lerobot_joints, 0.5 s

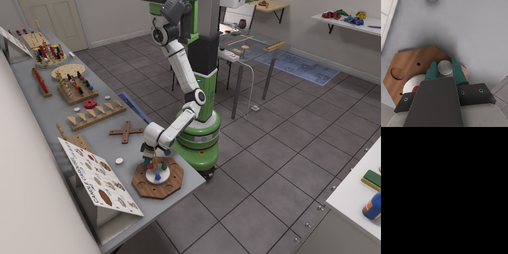R joints -89 35 85 89 -48 -87 70, 720 153 797, 10 -23 -97, -91 -41 0, 36. Torso joints 516. Base. Camera 1267 751 1718, -64 -39 -66, -53 85 1
{"j1.pos": -88.9, "j2.pos": 34.8, "j3.pos": 84.7, "j4.pos": 88.8, "j5.pos": -48.0, "j6.pos": -87.4, "j7.pos": 69.5, "grip.pos": 38, "t1.pos": 516.1, "forward.pos": 0.0, "left.pos": 0.0, "turn_left.pos": 0.0}

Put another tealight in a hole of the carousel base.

{"j1.pos": -89.1, "j2.pos": 34.9, "j3.pos": 84.8, "j4.pos": 89.1, "j5.pos": -48.0, "j6.pos": -87.5, "j7.pos": 69.5, "grip.pos": 54, "t1.pos": 516.1, "forward.pos": 0.1, "left.pos": -0.1, "turn_left.pos": 0.0}
